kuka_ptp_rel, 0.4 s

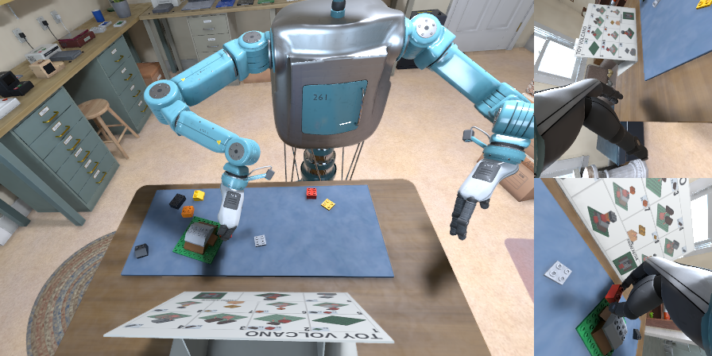R joints 85 59 -91 115 35 -84 61, 520 -341 96, -4 -38 -92, 100 -10 0, 16, tips 16 24 124, 15 66 125, 7 45 64. L joints 55 47 -35 108 58 -75 -21, 561 241 156, 28 20 -94, -57 82 0, 96, tips 15 12 123, 21 -106 124, 4 -106 125. Torso joints 274. Base. Camera 884 -182 685, -68 -6 -73, 1 100 -9

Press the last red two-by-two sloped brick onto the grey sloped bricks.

R: PTP_REL {A1 -0.53, A2 9.22, A3 -0.93, A4 -1.55, A5 0.57, A6 1.79, A7 2.17}
R: GRIP(0.5)
L: PTP_REL {A1 0.05, A2 0.00, A3 0.02, A4 -0.02, A5 0.04, A6 -0.03, A7 -0.01}
